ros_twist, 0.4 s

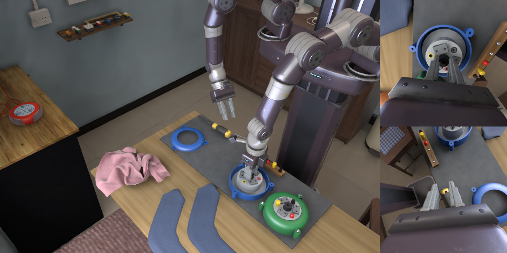R 323 -167 128, 16 59 -79, 97 -26 0, 27. L 458 72 76, 1 0 -100, -100 -9 -1, 24. Base. Camera 1125 474 976, -50 -55 -67, -74 67 0

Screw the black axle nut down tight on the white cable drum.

right_twist: {linear: {x: 0.000, y: 0.000, z: 0.000}, angular: {x: 0.00, y: 0.00, z: 0.00}}
right_gripper: {position: 0.027}
left_twist: {linear: {x: 0.000, y: 0.001, z: 0.001}, angular: {x: -0.01, y: -0.01, z: 0.06}}
left_gripper: {position: 0.018}
cmd_vel: {linear: {x: 0.000, y: 0.000}, angular: {z: 0.000}}
